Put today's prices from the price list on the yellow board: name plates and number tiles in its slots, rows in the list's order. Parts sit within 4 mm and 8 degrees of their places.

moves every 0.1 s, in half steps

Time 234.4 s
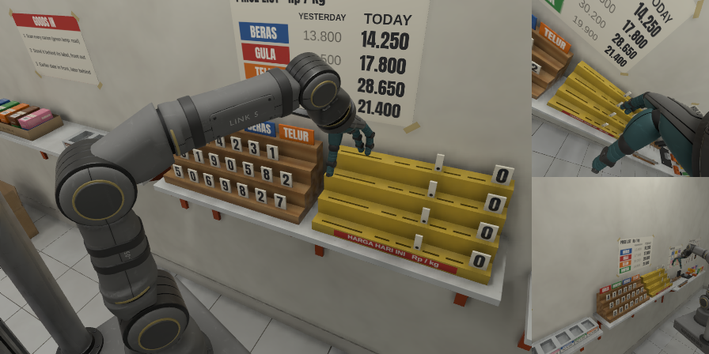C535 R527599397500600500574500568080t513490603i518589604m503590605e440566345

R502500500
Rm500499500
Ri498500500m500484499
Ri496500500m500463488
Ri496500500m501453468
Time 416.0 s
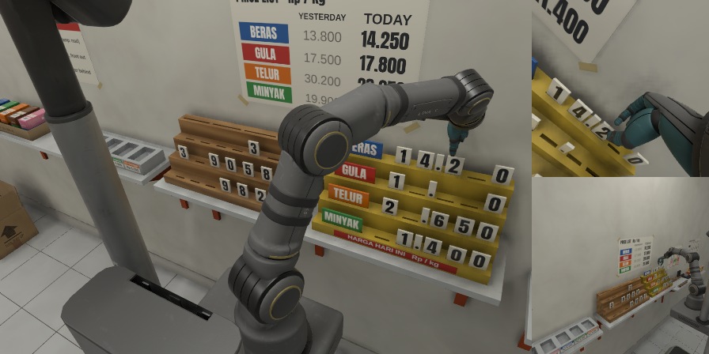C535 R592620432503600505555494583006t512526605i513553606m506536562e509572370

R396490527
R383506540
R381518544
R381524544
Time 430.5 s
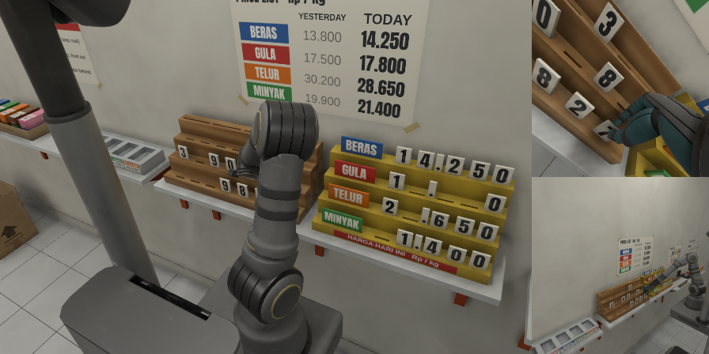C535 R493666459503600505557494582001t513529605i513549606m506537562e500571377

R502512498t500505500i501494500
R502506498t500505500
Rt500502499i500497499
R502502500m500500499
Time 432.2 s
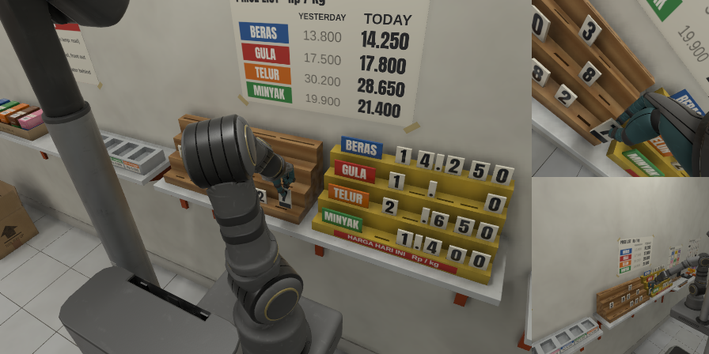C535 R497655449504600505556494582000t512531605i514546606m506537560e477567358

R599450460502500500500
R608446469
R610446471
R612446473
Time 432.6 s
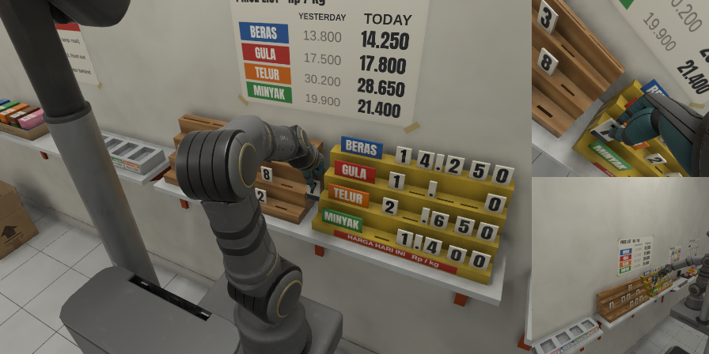C535 R518644443503600506556493582000t512531605i514546606m506537560e477567350

R612446475
R612446475
R612444475
R612444475500502498500
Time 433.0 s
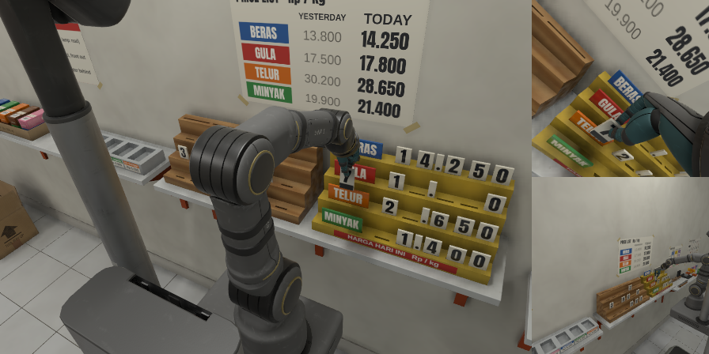C535 R539633438503600506557493582000t512531605i514546606m506537560e482567349

R610446475
R610448477
R610450475
R612462473
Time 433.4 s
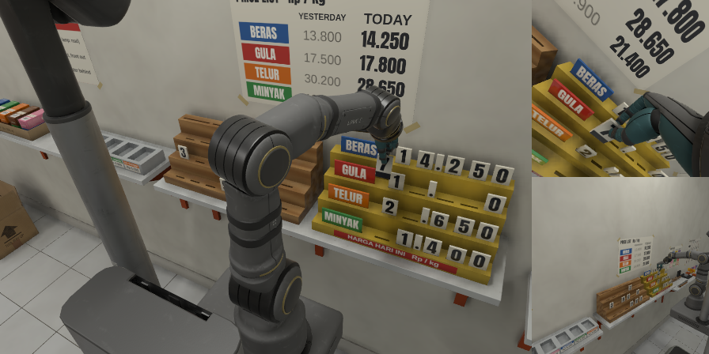C535 R559624434503600506557493582000t512531605i514546606m506537560e488566354

R610480473
R597504486
R578524501
R551540513
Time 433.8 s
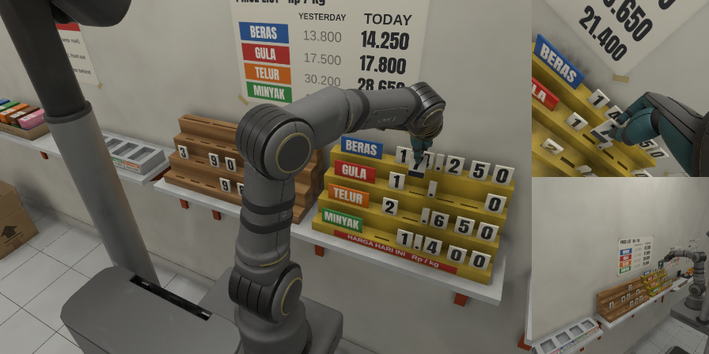C535 R576625432503600506557493582000t512531605i514546606m506537560e496567363

R527548516
R511542513
R504532506
R500520502
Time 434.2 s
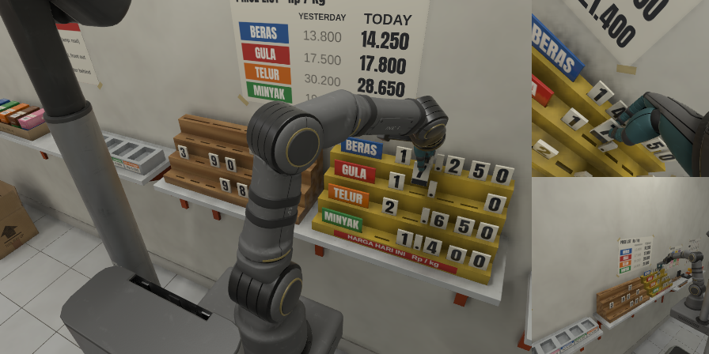C535 R578632434504600506557493582000t512531605i514546606m506537560e499568367

R500514500
R500508500
hold
hold
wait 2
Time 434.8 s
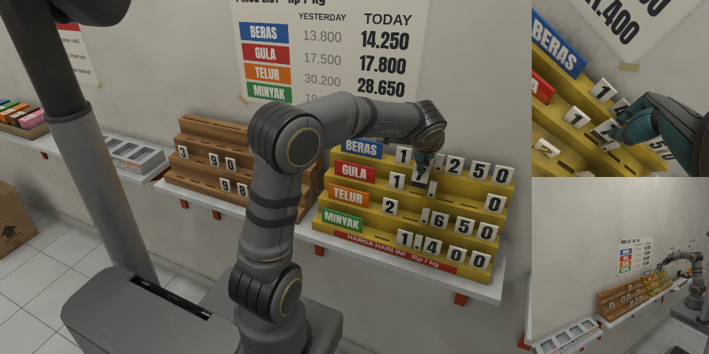C535 R578634434504600506557493582000t512531605i514546606m506537560e499569368

R500512500
R502524502500502498500
R502530502
R502528500
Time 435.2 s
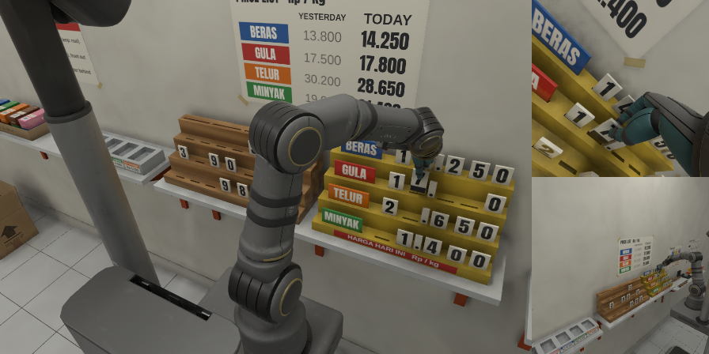C535 R578638434505600506558492581000t512531605i514546606m506537560e500569368

R500526500
R500526500
R500522500
R502518500
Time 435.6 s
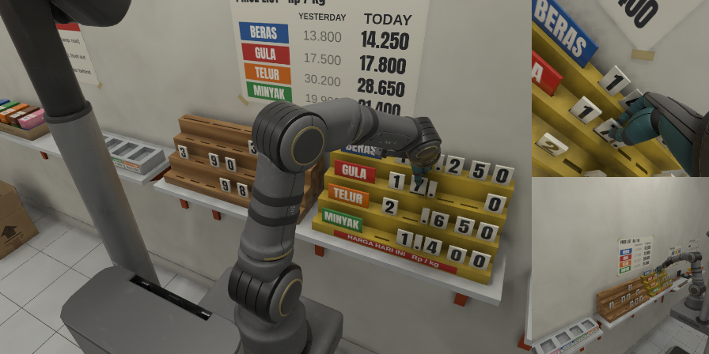C535 R578642434505600506558492581000t512531605i514546606m506537560e501569369

R502510500
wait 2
R500500500t501502499i500498499
R500498500t500501500i500499500
Rt500499500i500501500
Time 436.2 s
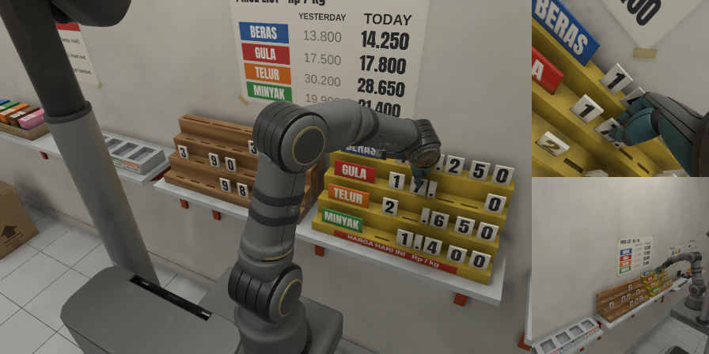C535 R578643434505600506558492581000t512531604i513546606m506537560e501569370

Rt500498500i500501500
Rt500498500i500502500
Rt500497500i500503500
Rt500495500i499506500m500500501
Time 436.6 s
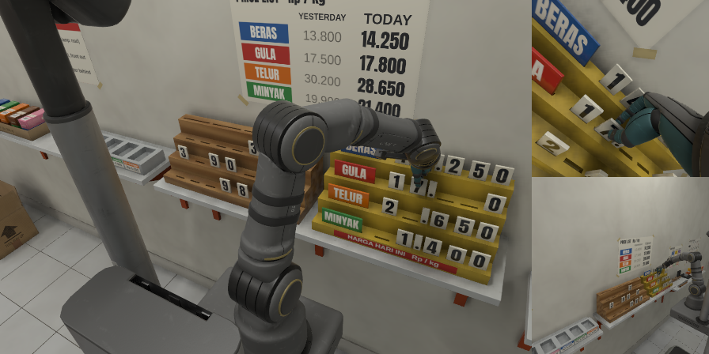C535 R578643434505600506558492581001t512528605i513549606m506537560e501569369

R500496498t500497500
R500484498m500500502
R500472498
R496460494
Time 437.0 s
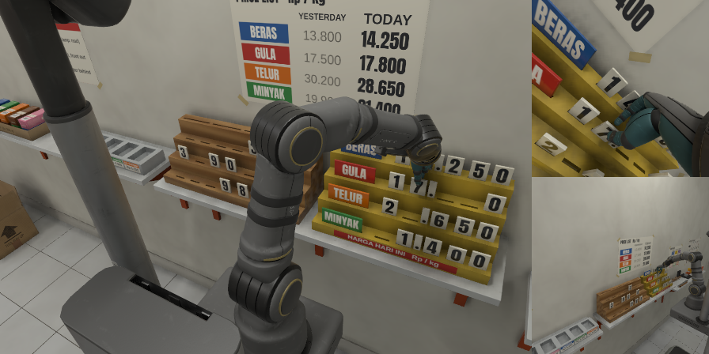C535 R578640433505600506558492581006t512526604i513553606m506537562e500569369

R489454487
R467452484
R443460488
R415472508
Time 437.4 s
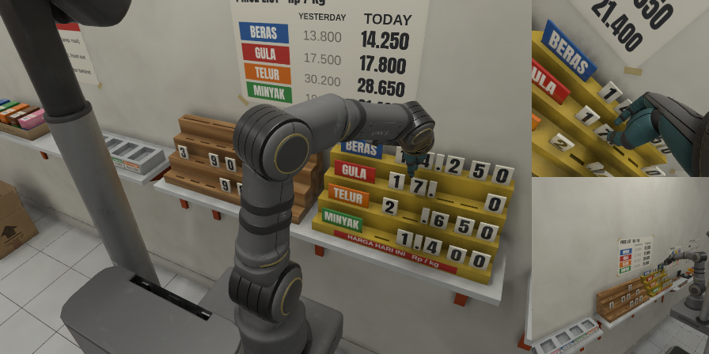C535 R570632431505600506558492581006t512526604i513553606m506537562e495567362

R396488529
R385502544
R382510550
R382514552500498502500
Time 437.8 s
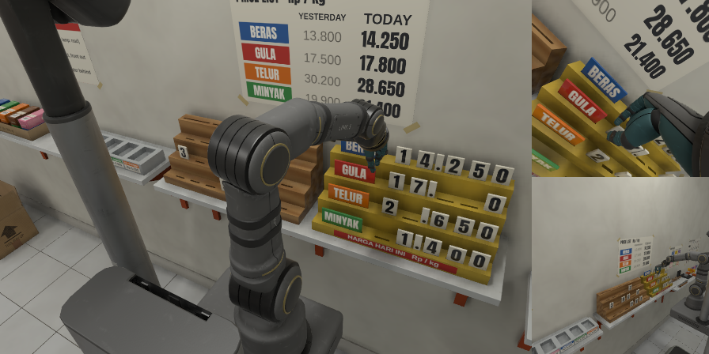C535 R552632438505600506558492581006t512526604i513553606m506537562e488566354

R382516552
R382518552
R382518554500500502500
R382516554
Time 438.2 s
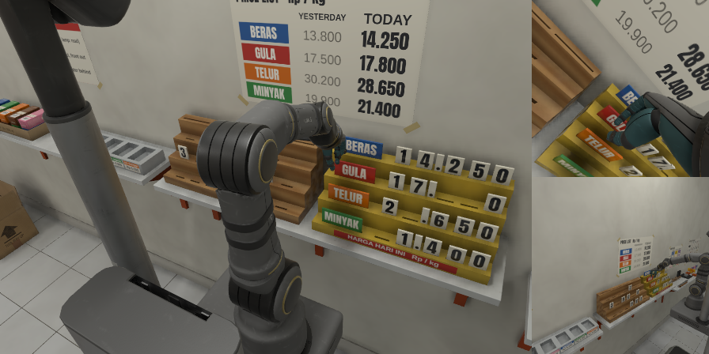C535 R526635448505600506557492582006t512526604i513553606m506537562e484566353

R382516552
R382518552500500504500
R382518552
R382518554500498502500
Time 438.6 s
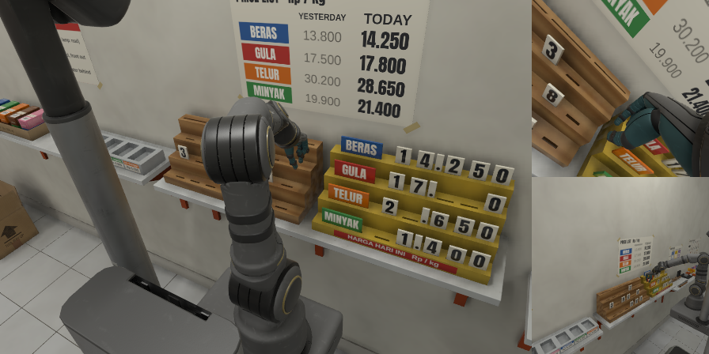C535 R504638458504600505557494582006t512526604i513553606m506537562e484566358

R386516557
R398518563
R415522569
R449530567
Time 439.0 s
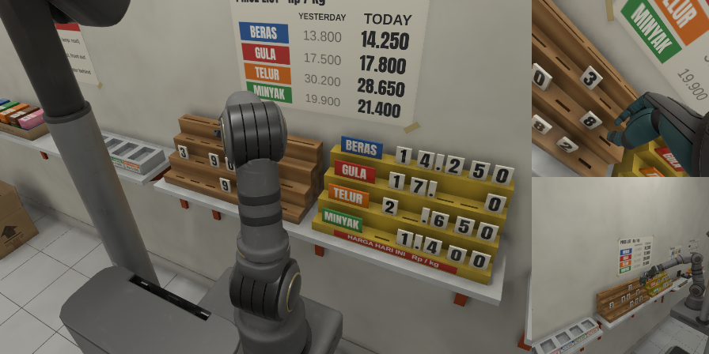C535 R486642470504600505557494582006t512526604i513553606m506537562e488568371

R482534557
R503534538
R507530518
R506522506
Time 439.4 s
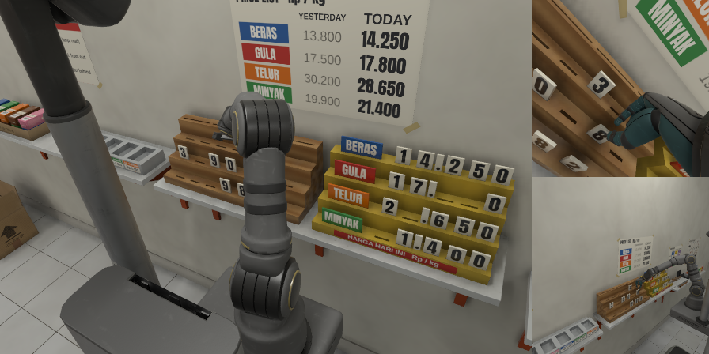C535 R485648476504600505557494582006t512526604i513553606m506537562e491572381

R504514500
R504506500
hold
hold
R502516500t501503500i501495500
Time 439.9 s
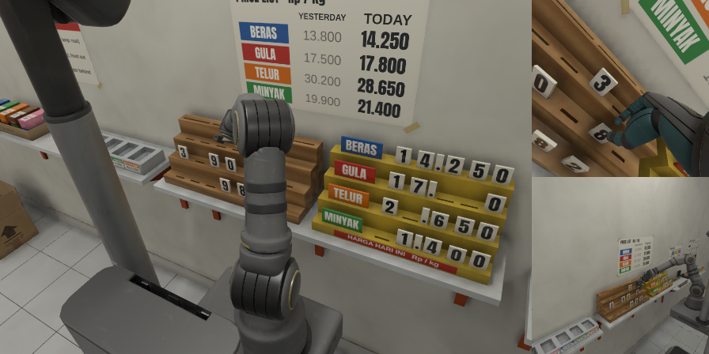C535 R485650477504600505556493582006t512526604i513553606m506537562e491572382

R502530498t501506500i501493500
R502534498i501493500
R502524500t500505500i501492499
R502512500t500505500
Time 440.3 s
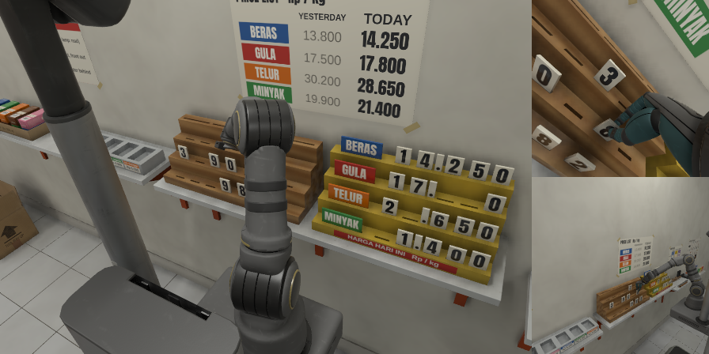C535 R485655477504600505556493582000t513531605i514546606m506537562e491573384

R502506500t500502499
Rm500500499
hold
Rm500500498
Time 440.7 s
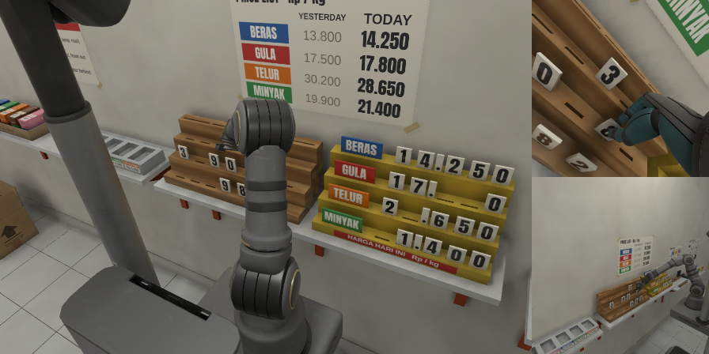C535 R485656477504600506556493582000t513530605i514545606m506537561e492573385

Ri500498499
hold
R502498500
R502486500
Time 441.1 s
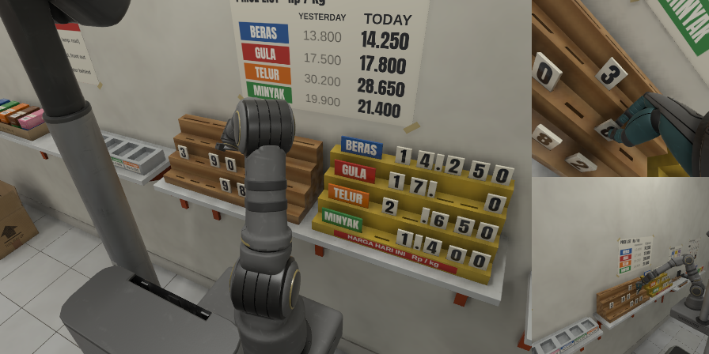C535 R485656477504600505556493582000t513529605i514543605m506537560e492573385

R502472498
R500458496
R499452490
R500450472
